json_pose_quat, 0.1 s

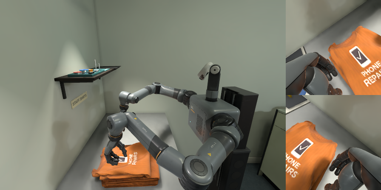R 584 -111 223, -47 9 -88, 88 3 -47, 31, tips 17 23 123, 26 70 124, 6 70 125, -15 70 121. L 593 165 220, -48 -6 -88, -88 7 47, 30, tips 17 -24 124, 26 -70 124, 6 -70 125, -15 -70 121. Base. Camera 497 732 722, -4 -95 -29, -100 5 -2
{"right": {"position": [0.584, -0.111, 0.223], "rotation": [0.201, -0.683, -0.688, 0.138], "gripper": 0.031, "thumb": [0.017, 0.023, 0.123], "index": [0.026, 0.070, 0.124], "middle": [0.006, 0.070, 0.125], "ring": [-0.015, 0.070, 0.121]}, "left": {"position": [0.593, 0.165, 0.220], "rotation": [0.200, 0.667, -0.703, -0.146], "gripper": 0.030, "thumb": [0.017, -0.024, 0.124], "index": [0.026, -0.070, 0.124], "middle": [0.006, -0.070, 0.125], "ring": [-0.015, -0.070, 0.121]}, "base": [0.000, 0.000, 0.000]}

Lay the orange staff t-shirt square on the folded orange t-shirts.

{"right": {"position": [0.581, -0.111, 0.226], "rotation": [0.200, -0.684, -0.688, 0.137], "gripper": 0.030, "middle": [0.006, 0.071, 0.124], "ring": [-0.014, 0.070, 0.121]}, "left": {"position": [0.589, 0.165, 0.222], "rotation": [0.198, 0.667, -0.703, -0.144], "thumb": [0.017, -0.023, 0.124], "ring": [-0.014, -0.070, 0.121]}, "base": [-0.052, 0.000, 0.000]}
